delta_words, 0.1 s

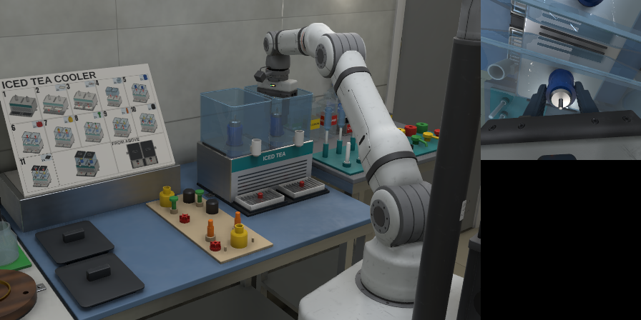R 118 495 1668, 2 100 0, -84 1 54, 45. Camera 691, 1 35 94, 100 -2 0

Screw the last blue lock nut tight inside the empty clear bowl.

R up 1 cw 30 close 10
